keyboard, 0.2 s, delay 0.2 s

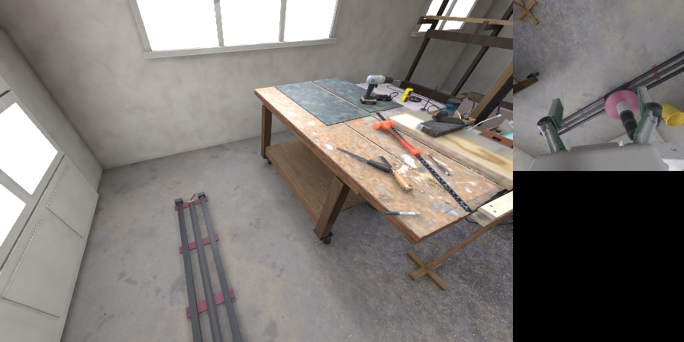R 639 451 -90, 0 100 0, -4 0 -100, 126. Base. Head 107 42. Camera 653, 0 67 74, 100 0 0

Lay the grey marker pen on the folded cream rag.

B -28 39 2.7
